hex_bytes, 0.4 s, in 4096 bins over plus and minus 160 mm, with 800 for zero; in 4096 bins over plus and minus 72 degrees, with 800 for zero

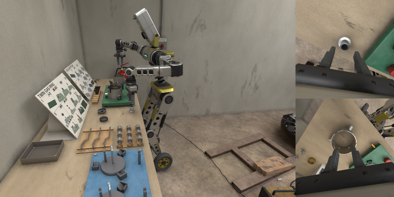R -280 366 1738, 0 100 0, 90 0 -43, 33. L -109 482 1070, 0 100 0, -40 0 92, 49. Base. Camera 571, 0 40 92, 100 -1 0

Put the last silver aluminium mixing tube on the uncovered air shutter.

800800800800800800B417FF7FC9A48008008008D1800800800
